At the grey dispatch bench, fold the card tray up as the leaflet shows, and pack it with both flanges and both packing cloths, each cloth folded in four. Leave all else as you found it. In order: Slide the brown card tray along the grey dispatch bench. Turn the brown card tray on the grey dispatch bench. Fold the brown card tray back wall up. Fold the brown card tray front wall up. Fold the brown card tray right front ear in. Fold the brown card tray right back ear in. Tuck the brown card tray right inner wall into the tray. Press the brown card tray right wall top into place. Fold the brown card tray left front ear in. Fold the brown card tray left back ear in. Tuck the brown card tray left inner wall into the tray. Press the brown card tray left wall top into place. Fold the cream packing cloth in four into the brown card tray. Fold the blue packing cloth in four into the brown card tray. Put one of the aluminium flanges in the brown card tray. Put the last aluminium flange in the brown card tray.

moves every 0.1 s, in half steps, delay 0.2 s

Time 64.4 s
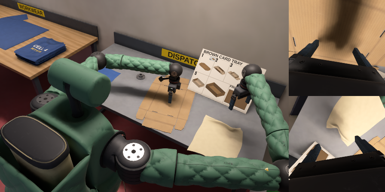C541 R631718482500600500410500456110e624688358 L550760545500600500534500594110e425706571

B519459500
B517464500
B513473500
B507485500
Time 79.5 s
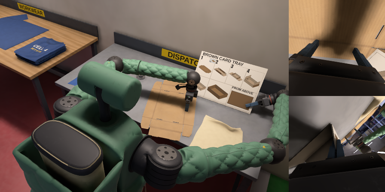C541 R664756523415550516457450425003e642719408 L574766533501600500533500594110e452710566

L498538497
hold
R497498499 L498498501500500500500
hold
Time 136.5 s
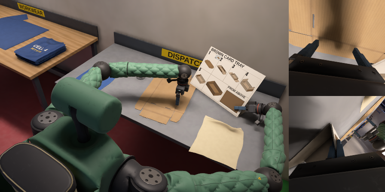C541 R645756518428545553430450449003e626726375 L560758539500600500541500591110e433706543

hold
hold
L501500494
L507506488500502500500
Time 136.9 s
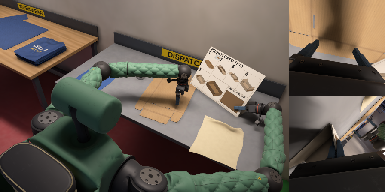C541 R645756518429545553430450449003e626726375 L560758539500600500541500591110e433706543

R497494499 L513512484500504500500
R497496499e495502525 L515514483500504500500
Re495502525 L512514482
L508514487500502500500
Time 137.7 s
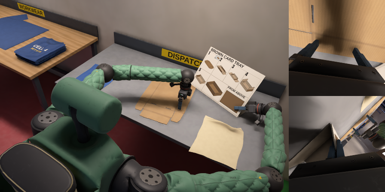C541 R645756518429545553430450449003e627725375 L565764535500600500543500590110e438709541

L496512498e511508495
L496514498
L497518499
L497520499
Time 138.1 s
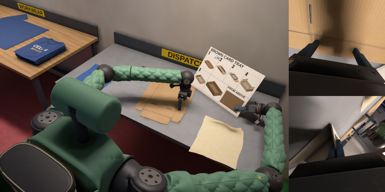C541 R645756518429545554430450449003e626725375 L565765534500600500543500590110e438709541

R496500501
hold
hold
hold
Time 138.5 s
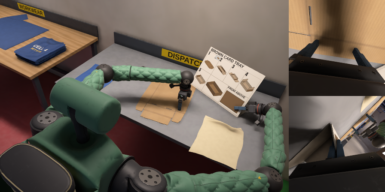C541 R645756518429545554430450449003e626726375 L565766534501600500544500590110e438709541

hold
hold
hold
hold
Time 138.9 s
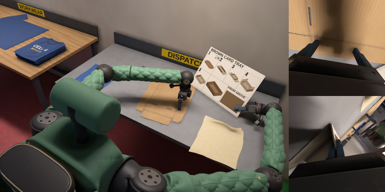C541 R645756518429545554430450449003e626726375 L565766534501600500544500590110e438709541

hold
hold
hold
hold
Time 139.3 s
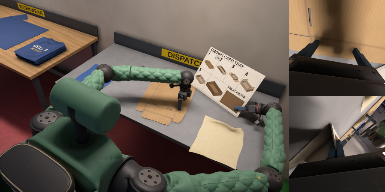C541 R645756518429545554430450449003e626726375 L565766534501600500544500590110e438709541

hold
hold
hold
hold
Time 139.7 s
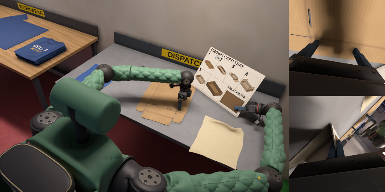C541 R645756518429545554430450449003e626726375 L565766534501600500544500590110e438709541

hold
hold
hold
hold
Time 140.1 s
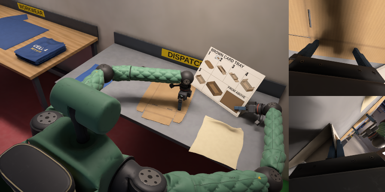C541 R645756518429545554430450449003e626726375 L565766534501600500544500590110e438709541

hold
hold
hold
hold
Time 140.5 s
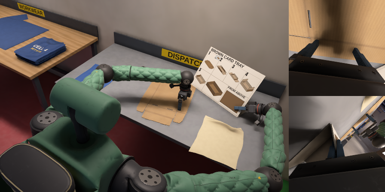C541 R645756518429545554430450449003e626726375 L565766534501600500544500590110e438709541

hold
hold
hold
hold
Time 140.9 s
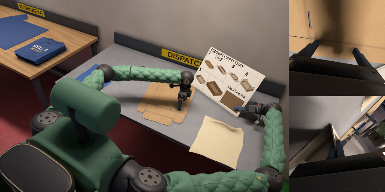C541 R645756518429545554430450449003e626726375 L565766534501600500544500590110e438709541

hold
hold
hold
hold
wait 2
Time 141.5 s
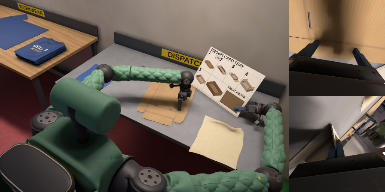C541 R645756518429545554430450449003e626726375 L565766534501600500544500590110e438709541

hold
hold
hold
hold
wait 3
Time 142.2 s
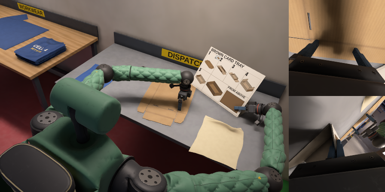C541 R645756518429545554430450449003e626726375 L565766534501600500544500590110e438709541

hold
hold
hold
hold
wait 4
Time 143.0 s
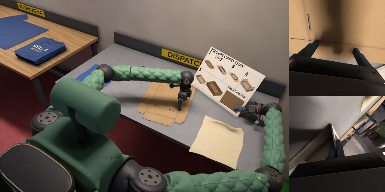C541 R645756518429545554430450449003e626726375 L565766534501600500544500590110e438709541

hold
hold
hold
hold
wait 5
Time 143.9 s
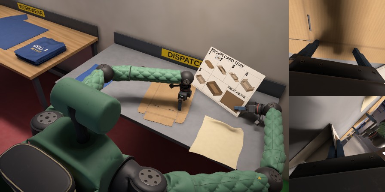C541 R645756518429545554430450449003e626726375 L565766534501600500544500590110e438709541

hold
hold
hold
hold
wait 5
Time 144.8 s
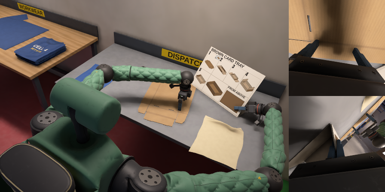C541 R645756518429545554430450449003e626726375 L565766534501600500544499590110e438709541

hold
hold
hold
hold
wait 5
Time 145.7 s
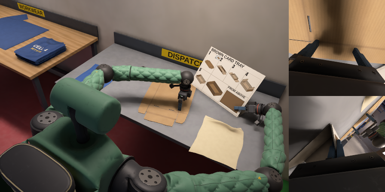C541 R645757518429545554430450449003e626726375 L565766534501600500544499590110e438709541

hold
hold
hold
hold
hold
L496518501501500502500
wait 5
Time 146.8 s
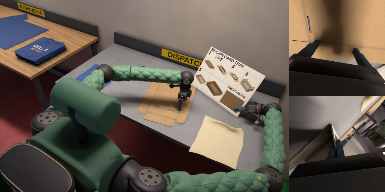C541 R645757518429545554430450449003e626726375 L565766534501600500544499590110e438709541

hold
hold
hold
hold
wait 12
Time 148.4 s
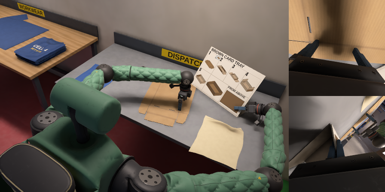C541 R645757518429545554429450449003e626726375 L565766534501600500544499590110e438709541

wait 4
L496518498
R494498499 L499518498499498503500
R493498497 L501518497
R492498498 L501518497499496503500
L502518496
R490498499 L502518496500496500500
